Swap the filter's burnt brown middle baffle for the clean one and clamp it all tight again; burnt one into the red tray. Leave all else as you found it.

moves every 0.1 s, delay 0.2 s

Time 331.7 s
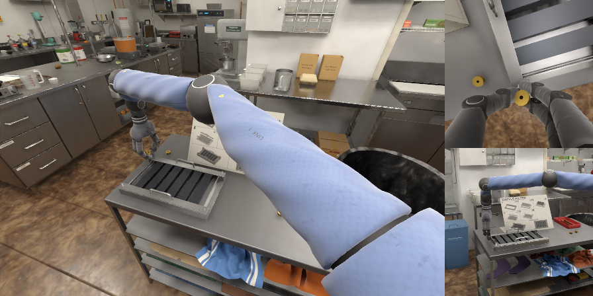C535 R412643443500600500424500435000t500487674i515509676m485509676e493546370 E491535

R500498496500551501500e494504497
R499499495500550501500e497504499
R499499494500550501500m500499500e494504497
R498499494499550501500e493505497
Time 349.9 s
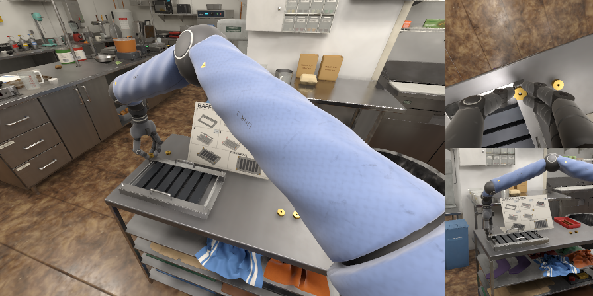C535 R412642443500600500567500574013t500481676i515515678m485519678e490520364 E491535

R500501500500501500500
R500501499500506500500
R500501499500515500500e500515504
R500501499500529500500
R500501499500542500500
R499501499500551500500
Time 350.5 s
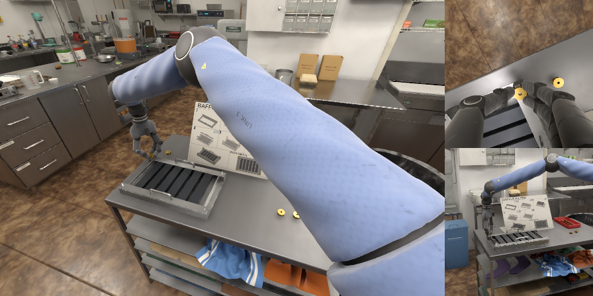C535 R412642443500600500574500567013t500481677i515515677m485519678e491521365 E491535

R499501498500556500500
R499501498500557500500
R499502498500558500500
R499501497500559500500
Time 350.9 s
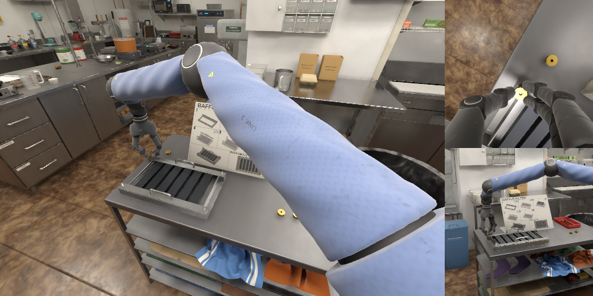C535 R413642443500600500600500496013t500482676i515516678m485519678e493531368 E491535

R498501497500558500500
R498501496500557500500
R497501496500556500500
R496501496500556501500
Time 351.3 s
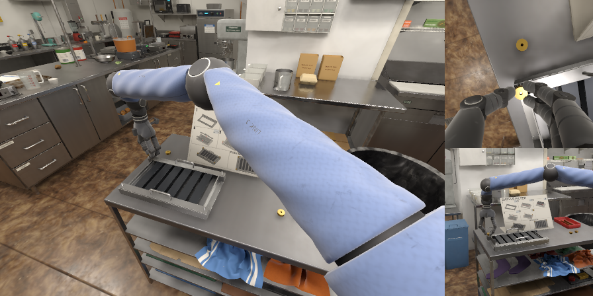C535 R413642443500600500564500423013t500482676i515517678m485520678e493538370 E491535

R495501495500555501500
R495501496500553501500
R495501496500551501500e490512496
R494501496500551501500e489507495
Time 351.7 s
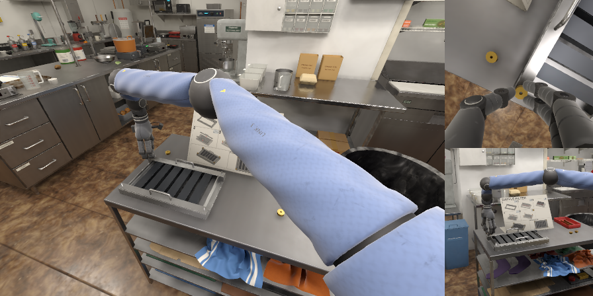C535 R413642443500600500489500401013t500482677i515517678m485518678e494544371 E491535

R494501497500551501500e489506495
R494501497500550501500e489506495
R494501498500550501500e490504495
R495501498500551501500e492504496
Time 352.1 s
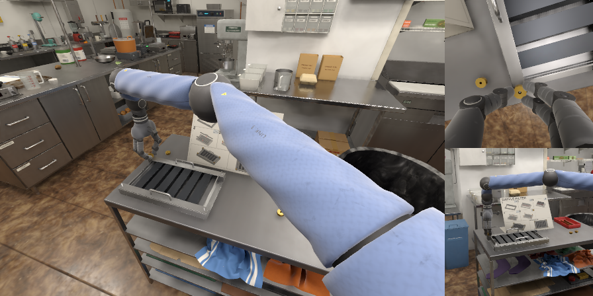C535 R413642443501600500426500433013t500480677i515516678m485515677e493545371 E491535

R495500498500550501500e494504497
R495500498500551501500e493506497
R495500498500551501500e493505497
R495500498500550501500e493505497
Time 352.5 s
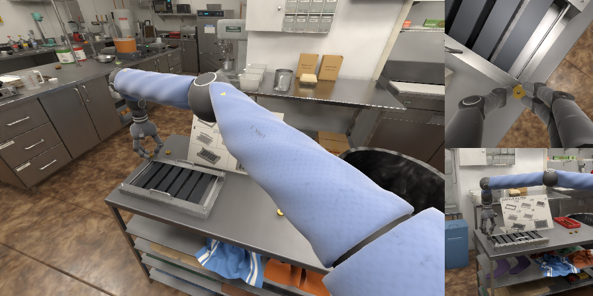C535 R413642443501600500400501499013t500478678i515514677m485513676e493544371 E491535

R495500498501550501500e494503497
R495500498501550501500e496503498
R495500498500551502500e495505498
R495500499500550502500e493505497
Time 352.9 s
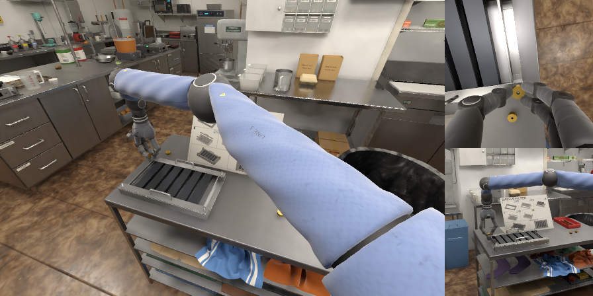C535 R413642443501600500424501565013t500477678i515514677m485513676e493544371 E491535

R495500499500550501500e493505497
R495500498501536501500e494503497
R495500498501517501500
hold
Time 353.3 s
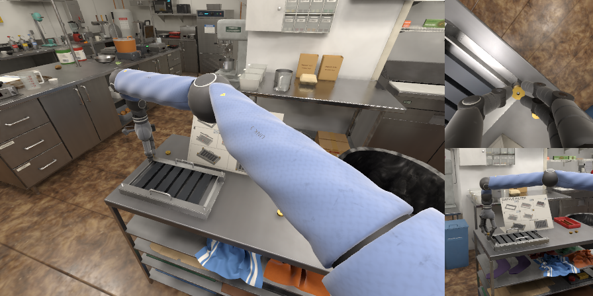C535 R413642443501600500485500599014t500477678i515513677m485514676e493545371 E491535

hold
R495499499500497500500t500512495i500497499m500496499
R495499499500491500500t500505498i500499499m500498499
R495499499500474501500t500499500i500501500m500501500e493495496
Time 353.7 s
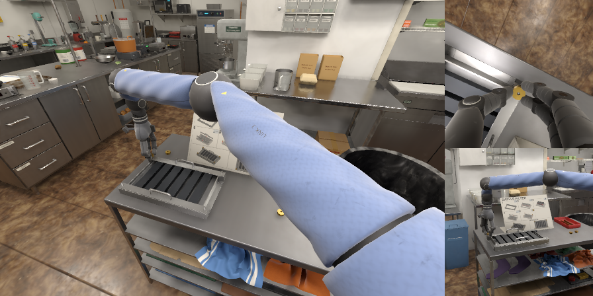C535 R413642443500600500492500600013t500478678i515514677m485514676e493544371 E491535

R496499499501457501500t500498500i500502500m500502500
R497499498501448500500t500498500i500504500m500503500
R499499497500446500500t500498499i500505500m500504500
R500498499500445500500t500497499i500509501m500507501
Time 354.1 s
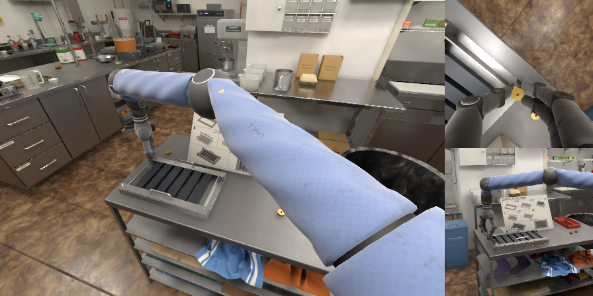C535 R413642443500600500451500587019t500474678i515515677m485516677e493540370 E491535

R502498500500445500500i500508501m500507501e495486495
R501498499501446500500t500501499i500506501
R501497498501446500500t500502499m500503501
R501498498500447500500
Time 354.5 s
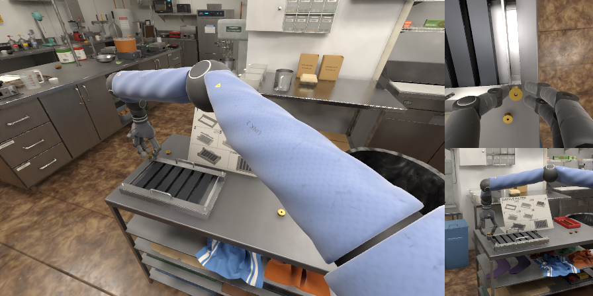C535 R412643443500600500406500535029t500470677i515522677m485522677e493536369 E491535

R501499499500446500500t500502499i500501500
R500499499500446500500m500501500
R501499498500446500500t500501500
R501498498500446500500e491484491
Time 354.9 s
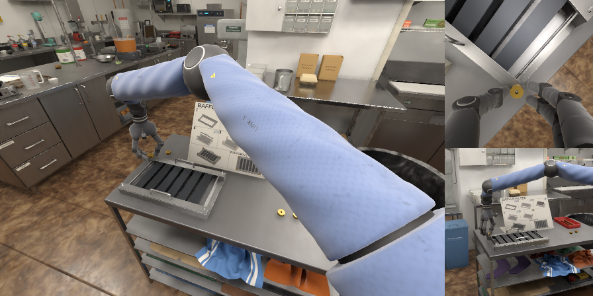C535 R412642443500600500413500450030t500472676i515525678m485525678e493526367 E491535

R501498498500447500500
R501497498500446500500
R501498499500447500500
R500499499500449500500
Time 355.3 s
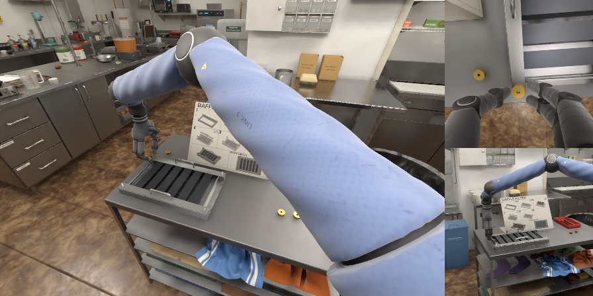C535 R412642442500600499474499403030t500473676i515525678m485526678e490518363 E491535

R500498499500450501500
R501498499500451501500
R501499499500451501500
R500499499500451500500
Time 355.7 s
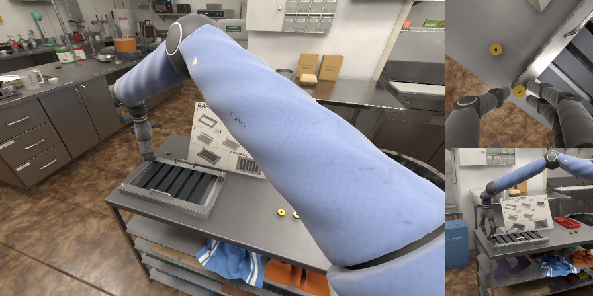C535 R412642442501600499538499407030t500473676i515525678m485526678e488515361 E491535

R500499499500451500500
R500499498500451500500
R500499499500451500500
R500498499500451500500
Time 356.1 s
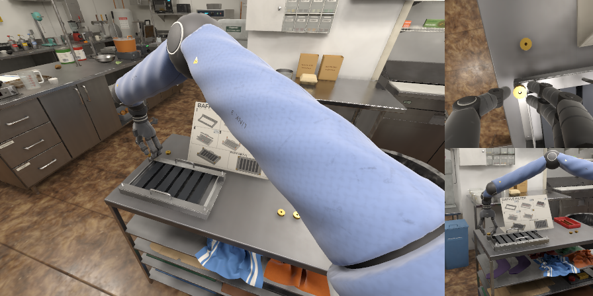C535 R413642442500600499593499463030t500473676i515525678m485526678e488515361 E491535

R500498499500451500500
R500499499500451500500
R500499499500451500500
R500499498500451500500
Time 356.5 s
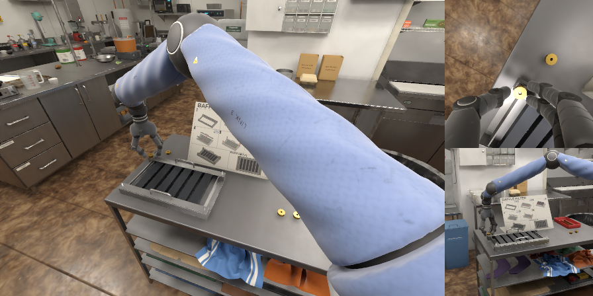C535 R412642443501600500595499532030t500473676i515525678m485526678e488515361 E491535

R500498498500451500500
R500498499500451500500
R501498499500462500500
R501499499500481500500
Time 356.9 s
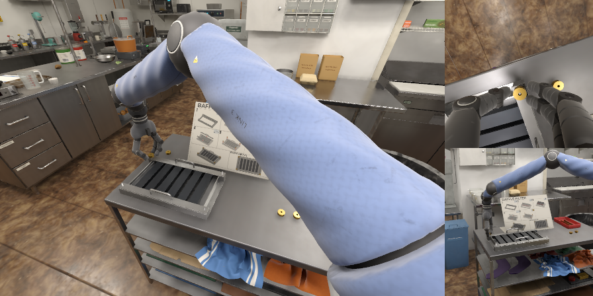C535 R412642442500600500551499586030t500473676i515525678m485526678e488515361 E491535

hold
hold
hold
R501499498t500504500i500496500m500495500
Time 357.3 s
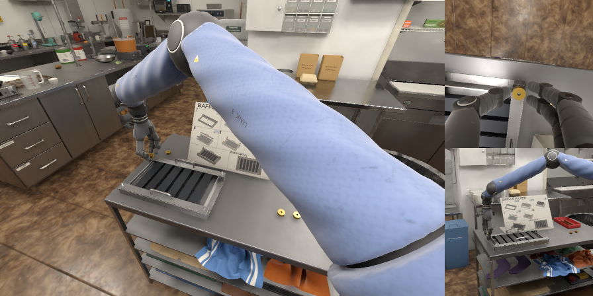C535 R413642443500600500527499596030t500473676i515525678m485526678e489514361 E491535

R502499498
R502498499499501501500t500504500i500496500m500495500
Rt500504500i500496500m500495500
R500499499500502500500t500504500i500496500m500495500
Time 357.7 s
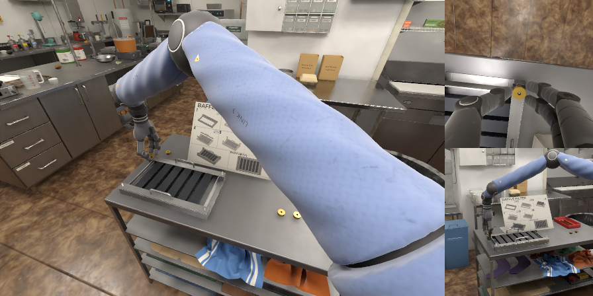C535 R413642442500600500528500596022t500476676i515522678m485521678e490514362 E491535

R499499498501503499500t500499500i500496500m500495500
R500499498500505500500t500499500i500496500m500495500
R500499499500509500500i500496500m500500499
R500500500500522500500i500499500m500500499e502521508
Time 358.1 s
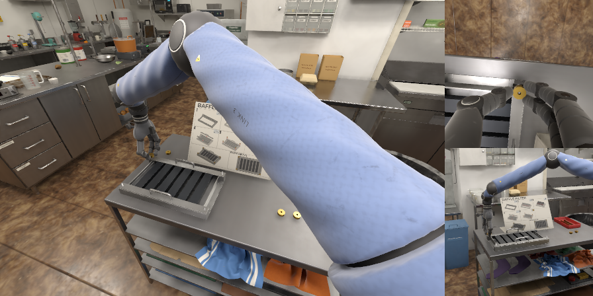C535 R413642442500600500532500595018t500477677i515517678m485517679e490514362 E491535

R499499499500535500500t500505498i500498499m500496498
R500499499500546500500t500509497i500495498m500492498
R500499498500553500500t500512496i500493497m500489497
R500499498500556500500
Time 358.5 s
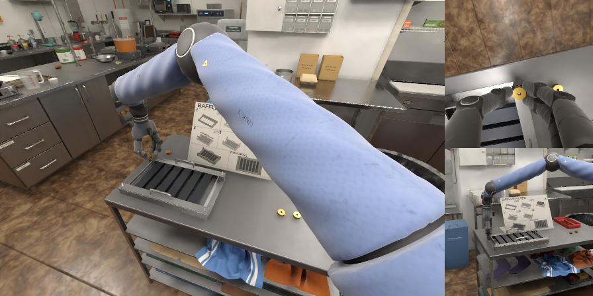C535 R413642442500600500571501571016t500478676i515515677m485517678e492521365 E491535

R499499498500558500500i500493497m500489496
R499499498500558500500
R499499498500557500500
R499499498500557500500
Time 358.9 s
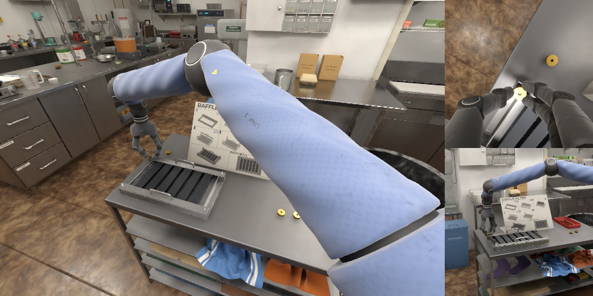C535 R413642442499600500600501496014t500479676i515515677m485517678e495529369 E491535

R498499498500557500500
R498499497500557500500
R498499497500556500500
R498499497500557500500
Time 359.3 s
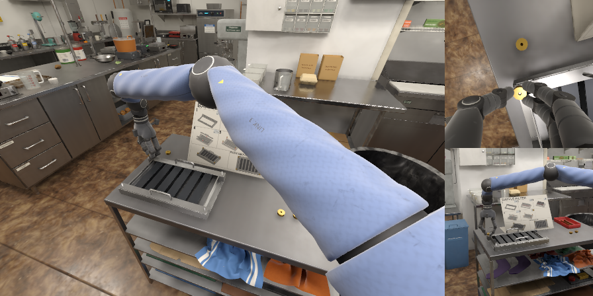C535 R413642443500600500565500424014t500480676i515515677m485517678e495537370 E491535

R497499498500554500500
R497498498500553501500
R497499497500550501500
R497499498500549500500e488510495
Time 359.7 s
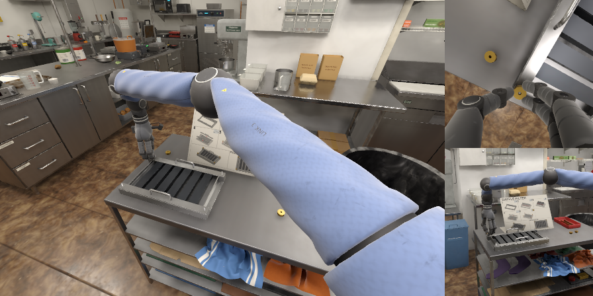C535 R413642442500600500500500400014t500479676i515516677m485516678e495542371 E491535

R496498498500549500500e487505494
R496498498500549500500e490502495
R497499498500550501500e490503495
R497498499500550501500
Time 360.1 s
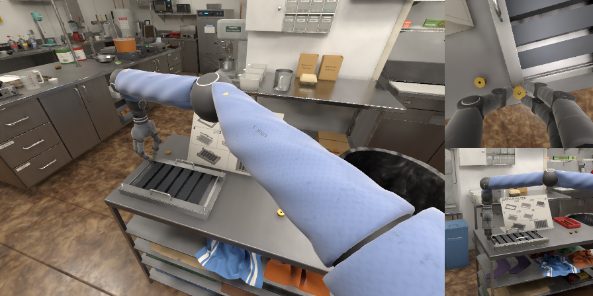C535 R414643442501600500427500431014t500478676i515515677m485514677e495544371 E491535

R497498499500550501500e491505496
R497498499500549501500i500495498m500493497e491502496
R497498499500549500500e491503496
R497498499500549501500e492503496
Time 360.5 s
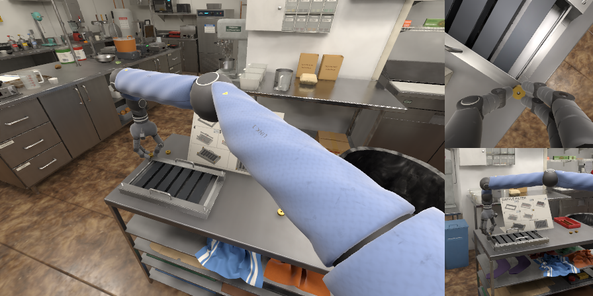C535 R414642442500600499401500488014t500478676i515514677m485514677e495545371 E491535

R497498499500550501500
R497498499501550501500e493505497
R497498499501550500500e493503497
R497498498501549501500e494500497
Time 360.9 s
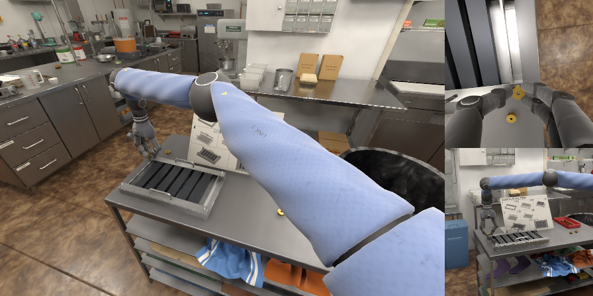C535 R413642442500600499423501564014t500477676i515514677m485514677e494545371 E491535

R497499498500549501500e494502497
R497498499500549501500
R497498499500550501500e493504497
R497499498501538501500
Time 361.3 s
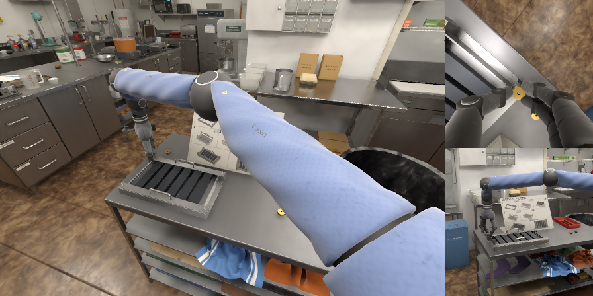C535 R413642442500600499475501597014t500478676i515514677m485514677e494544371 E491535

R497498498501520500500t500513495i500497499
hold
hold
hold
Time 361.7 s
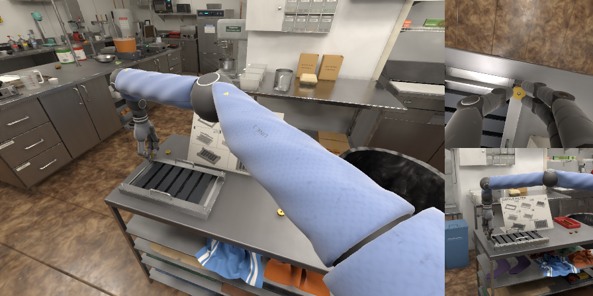C535 R413642442500600500520500598014t500478676i515514677m485515678e495545371 E491535

R497498499500496501500t500506498i500498499m500495498e492499496
R498498499500490501500t500499500i500499500m500499500e492497496
R498498499501473500500t500498500i500501500m500502500
R498498499501456500500t500498500i500503500m500503500
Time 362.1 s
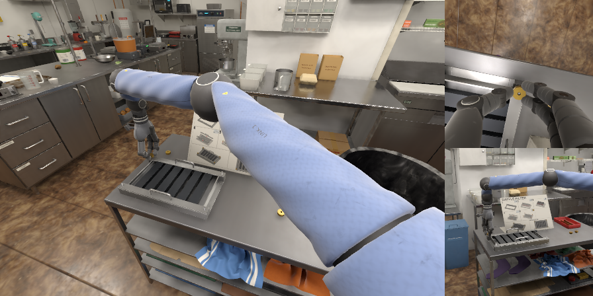C535 R413643442500600499514501599015t500478676i515515677m485515678e495544371 E491535

R498498498500446500500t500497500i500504500m500504500e491490494
R499499498500442500500t500495500i500508501m500508500
R500498498501443500500t500495500i500508501m500508500
R501498499500444500500t500496500m500505500
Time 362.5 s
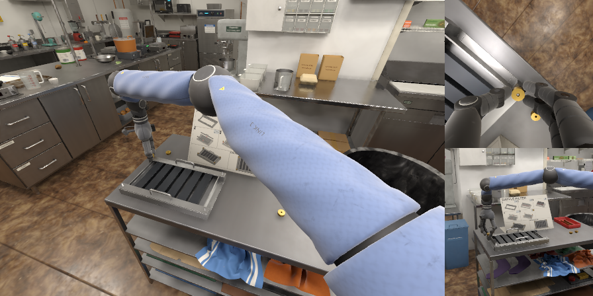C535 R413642442500600500447500585024t500473676i515519677m485520678e494538370 E491535

R501498499500443500500t500499500
R500499498500443500500t500502500i500502500e492484493
R501498499500444500500t500503500
R501498498500444499500
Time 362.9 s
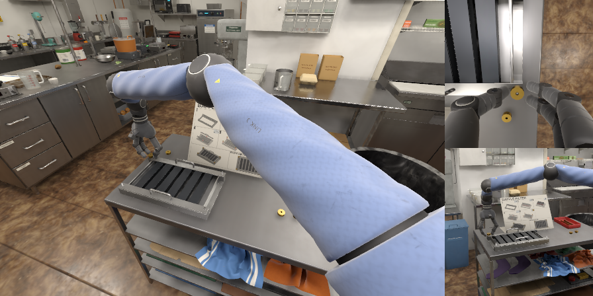C535 R413642442500600500402500519032t500471676i515525678m485525678e494531369 E491535

R501498499500444500500
R501499498500443500500
R502498499500443500500
R501498498500444500500
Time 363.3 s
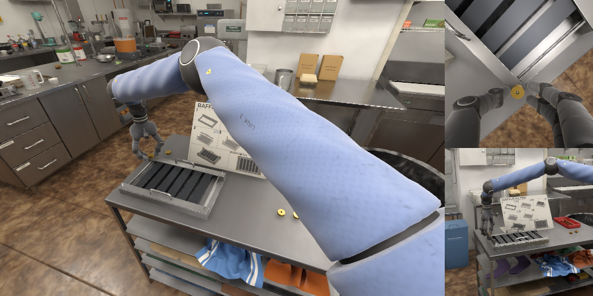C535 R413642443500600499414500450030t500473676i515525678m485525678e492525366 E491535

R501498499500446501500
R501498499500449501500
R500498499500451501500
R500498498500451500500
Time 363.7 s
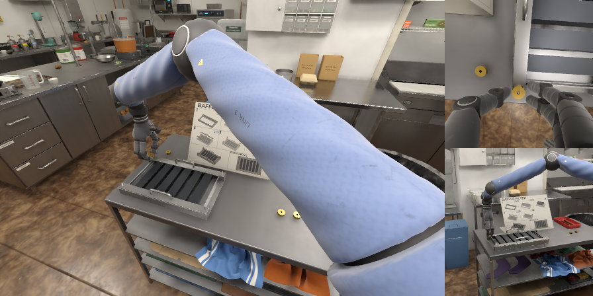C535 R413642442500600499484500401030t500473676i515525678m485525678e490516362 E491535

R500499499500451500500
R500499499500451501500
R500499499500451501500
R501498499500452500500
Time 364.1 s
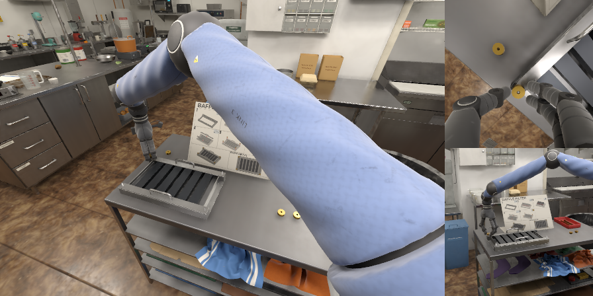C535 R413642442500600500553500415030t500473676i515525678m485525678e489514361 E491535

R500499498500451500500
R500499498500451500500
R500499499500451500500
R500498499500452500500
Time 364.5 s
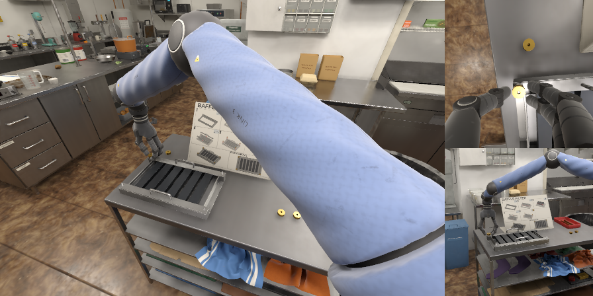C535 R413642442500600500593500463030t500473676i515525678m485525678e489514361 E491535

R500499499500451500500
R500499499500450500500
R500499499500451500500
R500498499500451500500
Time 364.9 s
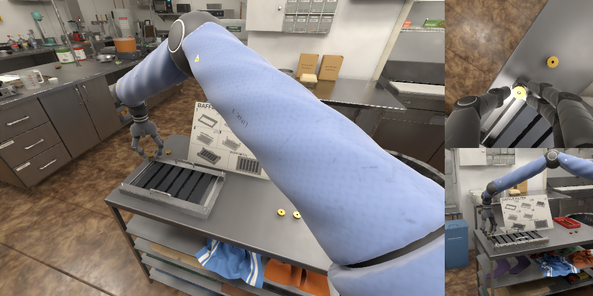C535 R413642442500600500595500532030t500473676i515525678m485525678e489514361 E491535

R500498498500451500500
R500498498500451500500
R501499499500462500500
R501499499500481500500
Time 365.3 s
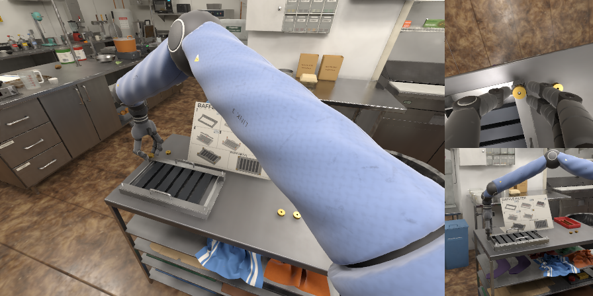C535 R413642442500600500543500590030t500473676i515525678m485525678e489514361 E491535

hold
hold
Rt500504500i500497500m500496500
R499498499t500505500i500496500
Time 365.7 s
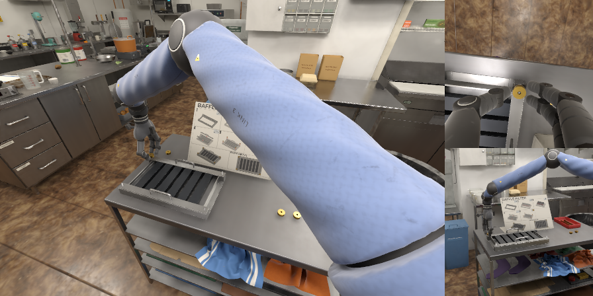C535 R413642442500600500527500596030t500473676i515525678m485525678e489514361 E491535

R499498499500501500500i500496500m500495500
R500499499500502500500t500505500i500496500m500495500
R500499499500502500500t500499500i500496500m500495500
R500499499500503500500t500499500i500496500m500495500
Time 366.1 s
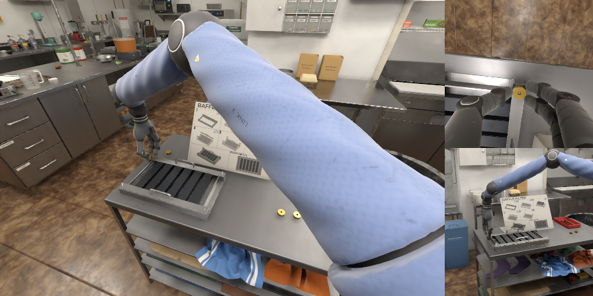C535 R413642442500600500528500596022t500477677i515522678m485521678e489514361 E491535

R500499499500505500500i500496500m500501500
R500499499500509500500i500496500m500501500
R500499499500521501500i500496500e503519509
R500499499500535500500t500504499i500498499m500496499
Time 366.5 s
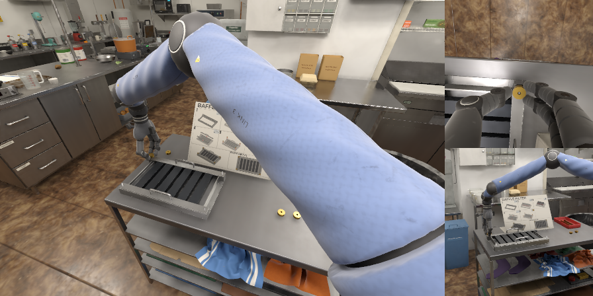C535 R413642442500600500535500594020t500476677i515517678m485519678e489515362 E491535

R501499499500546500500t500508497i500496498m500493498
R500499498500553500500t500510496i500495497m500490497
R500499498500557500500t500510497i500494498m500491497
R500499498500557500500t500509497i500494498m500491497
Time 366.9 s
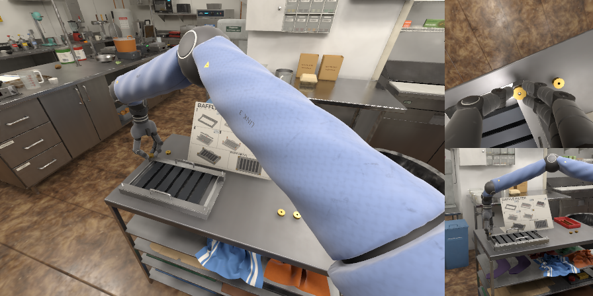C535 R413642442499600500583501555015t500479676i515515677m485517678e493522366 E491535

R500498498500558500500
R500498498500557500500
R499499498500556500500
R499499497500557500500
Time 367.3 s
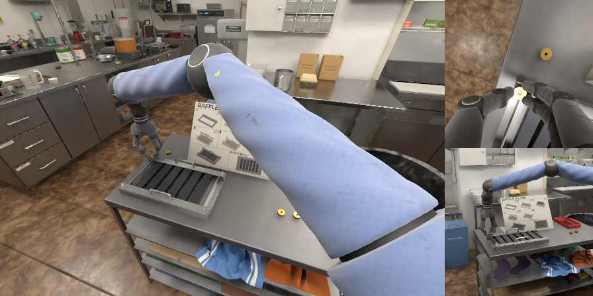C535 R413642442499600500597501475014t500480676i515515677m485517678e495530369 E491535

R499499497500558500500
R499499497500557500500
R498499497500555500500
R498499497500555500500
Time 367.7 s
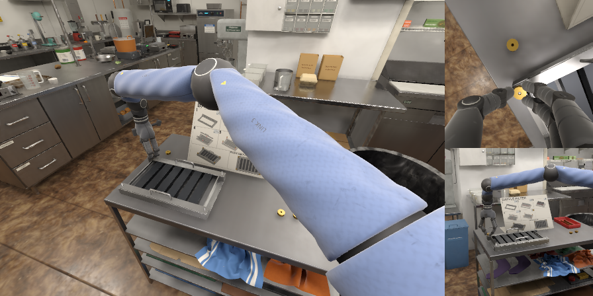C535 R414642442500600501548501412014t500479676i515515677m485516678e496538371 E491535

R498498497499553500500
R498498498500550501500
R497499498500549501500e490509496
R497498498500550500500
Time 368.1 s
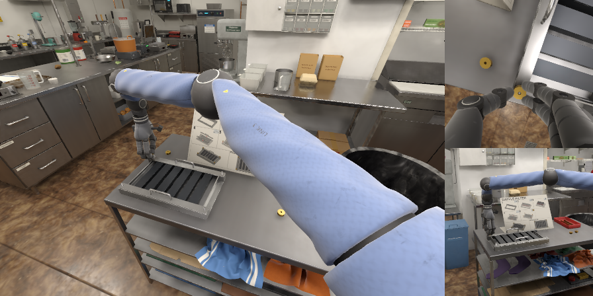C535 R414642442500600500474500404014t500479676i515515677m485516678e496544372 E491535

R497498498500550500500e487505494
R497499498500550501500e492501496
R497498499501550501500
R497498499500550500500t500510496m500494498e492503496
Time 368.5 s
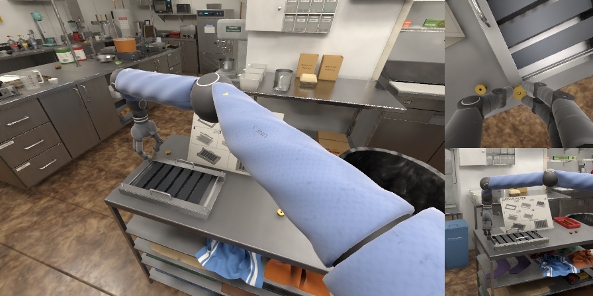C535 R414642442500600500416500446013t500479676i515514677m485515677e495544371 E491535

R498498499500550501500
R497498499500549500500e491504496
R498498499500549500500e492502496
R498498499500549500500
